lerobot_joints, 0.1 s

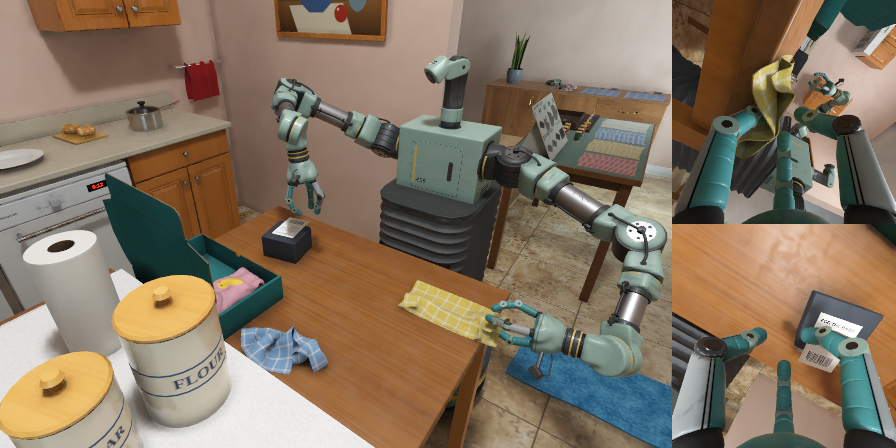R joints 132 50 -126 111 -85 86 -65, 438 -241 168, 0 18 -98, 0 -98 -18, 45, tips 0 -31 147, 26 15 147, -26 15 147. L joints 71 68 -104 71 -33 101 -93, 430 330 43, -1 -99 -12, 86 -7 50, 27, tips 0 22 147, 18 -11 147, -19 -11 147. Torso joints 253. Base. Camera 1215 463 710, -69 -53 -50, -61 80 -1
{"right_j1.pos": 132.5, "right_j2.pos": 50.0, "right_j3.pos": -125.6, "right_j4.pos": 111.5, "right_j5.pos": -84.5, "right_j6.pos": 85.9, "right_j7.pos": -65.3, "right_grip.pos": 32, "right_thumb_x.pos": 0.0, "right_thumb_y.pos": -30.7, "right_thumb_z.pos": 146.6, "right_index_x.pos": 26.4, "right_index_y.pos": 15.5, "right_index_z.pos": 146.7, "right_middle_x.pos": -26.2, "right_middle_y.pos": 15.1, "right_middle_z.pos": 146.5, "left_j1.pos": 71.2, "left_j2.pos": 68.5, "left_j3.pos": -103.9, "left_j4.pos": 71.5, "left_j5.pos": -32.6, "left_j6.pos": 101.4, "left_j7.pos": -93.2, "left_grip.pos": 19, "left_thumb_x.pos": 0.0, "left_thumb_y.pos": 22.0, "left_thumb_z.pos": 146.8, "left_index_x.pos": 18.0, "left_index_y.pos": -10.7, "left_index_z.pos": 147.0, "left_middle_x.pos": -19.1, "left_middle_y.pos": -10.8, "left_middle_z.pos": 147.0, "t1.pos": 253.1, "forward.pos": 0.0, "left.pos": 0.0, "turn_left.pos": 0.0}

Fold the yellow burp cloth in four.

{"right_j1.pos": 132.5, "right_j2.pos": 50.0, "right_j3.pos": -125.6, "right_j4.pos": 111.5, "right_j5.pos": -84.5, "right_j6.pos": 85.9, "right_j7.pos": -65.3, "right_grip.pos": 32, "right_thumb_x.pos": 0.0, "right_thumb_y.pos": -30.5, "right_thumb_z.pos": 146.5, "right_index_x.pos": 27.0, "right_index_y.pos": 15.1, "right_index_z.pos": 146.8, "right_middle_x.pos": -26.2, "right_middle_y.pos": 15.0, "right_middle_z.pos": 146.6, "left_j1.pos": 71.1, "left_j2.pos": 68.3, "left_j3.pos": -103.8, "left_j4.pos": 72.0, "left_j5.pos": -32.2, "left_j6.pos": 100.5, "left_j7.pos": -92.9, "left_grip.pos": 12, "left_thumb_x.pos": 0.0, "left_thumb_y.pos": 17.0, "left_thumb_z.pos": 146.8, "left_index_x.pos": 13.0, "left_index_y.pos": -7.7, "left_index_z.pos": 147.0, "left_middle_x.pos": -14.1, "left_middle_y.pos": -7.8, "left_middle_z.pos": 147.0, "t1.pos": 253.1, "forward.pos": 0.1, "left.pos": 0.0, "turn_left.pos": 0.0}
